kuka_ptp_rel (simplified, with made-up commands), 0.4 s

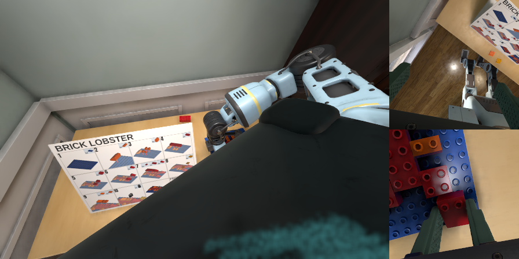R joints 104 56 -123 121 -107 69 -3, 312 -290 32, -20 -9 -98, -94 31 16, 30. L joints 11 140 44 84 -40 113 -151, 371 332 633, 0 0 -100, 0 -100 0, 110. Torso joints 447. Base. Head -35 54. Camera 150 -42 611, 48 -34 -81, -58 -82 0

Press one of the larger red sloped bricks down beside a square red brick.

R: PTP_REL {A1 -0.59, A2 2.21, A3 -0.56, A4 2.85, A5 -4.69, A6 -1.61, A7 1.14}
R: GRIP(0.3)
L: PTP_REL {A1 0.05, A2 0.00, A3 0.01, A4 0.04, A5 0.02, A6 0.01, A7 0.04}
